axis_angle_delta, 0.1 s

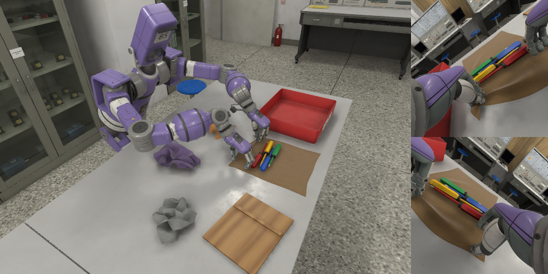R 666 -88 818, -1 0 -100, 100 1 -1, 45, tips 15 17 125, 21 77 125, 4 77 125, -12 77 122. L 667 92 818, 0 0 -100, -100 -1 0, 0, tips 16 -42 126, 22 -53 127, 4 -49 126, -12 -47 122. Base. Camera 1009 -853 1543, -45 67 -59, 84 54 -4

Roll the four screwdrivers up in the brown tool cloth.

right position: 0.0 0.0 -0.5; rotation: -0.57 0.82 0.08 0.5; gripper: 4.4; thumb: 0.0 0.1 0.0; index: 0.0 0.0 0.0; middle: 0.0 0.0 0.0; ring: 0.0 0.0 0.1
left position: 0.0 0.0 0.0; gripper: 0.0; thumb: 0.4 -4.1 -2.1; index: -0.4 2.5 -1.2; middle: 0.1 1.3 -0.7; ring: 0.0 -0.1 0.0
base: 0.0 0.0 0.0
